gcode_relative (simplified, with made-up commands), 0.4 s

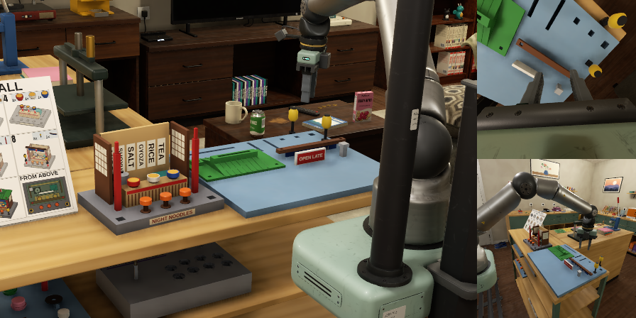R 643 -201 164, 2 2 -100, 63 -77 0, 42. Base. Camera -898 950 701, 80 -49 -35, -51 -86 4

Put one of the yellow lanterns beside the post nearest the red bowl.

G91 G1 X26.9 Y-77.9 Z-36.6 A-0.7 B0.9 C4.8 S42.0
